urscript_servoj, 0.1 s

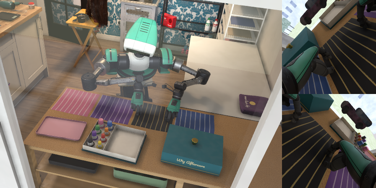R joints 110 35 -83 125 56 -101 96, 501 -44 816, 0 0 -100, 98 -20 0, 23, tips 15 26 125, 24 65 127, 7 64 126, -10 41 66, -21 40 59. L joints 93 58 -64 115 72 -69 24, 573 146 815, -1 -1 -100, -85 52 0, 32, tips 15 -28 125, 24 -72 126, 6 -79 126, -10 -40 66, -21 -39 60. Torso joints 88. Base. Camera 1880 -330 1993, -79 17 -59, 16 99 7
servoj([1.9163, 0.6110, -1.4549, 2.1835, 0.9714, -1.7701, 1.6786]) # right
rq_move(193) # right
set_thumb([0.015, 0.026, 0.125]) # right
set_index([0.024, 0.065, 0.127]) # right
set_middle([0.007, 0.064, 0.126]) # right
set_ring([-0.010, 0.041, 0.066]) # right
set_little([-0.021, 0.040, 0.059]) # right
servoj([1.6163, 1.0202, -1.1164, 2.0088, 1.2540, -1.2036, 0.4145]) # left
rq_move(169) # left
set_thumb([0.015, -0.028, 0.125]) # left
set_index([0.024, -0.072, 0.126]) # left
set_middle([0.006, -0.079, 0.126]) # left
set_ring([-0.010, -0.040, 0.066]) # left
set_little([-0.021, -0.039, 0.060]) # left
set_torso([0.088])
set_base([0.000, 0.000, 0.0000])

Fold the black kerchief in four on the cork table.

servoj([1.9148, 0.6098, -1.4564, 2.1830, 0.9735, -1.7695, 1.6776]) # right
rq_move(215) # right
set_thumb([0.015, 0.031, 0.125]) # right
set_index([0.024, 0.063, 0.126]) # right
set_middle([0.007, 0.058, 0.126]) # right
servoj([1.6155, 1.0182, -1.1193, 2.0059, 1.2545, -1.2062, 0.4116]) # left
rq_move(183) # left
set_thumb([0.015, -0.033, 0.125]) # left
set_index([0.024, -0.071, 0.126]) # left
set_base([0.000, 0.000, 0.0001])
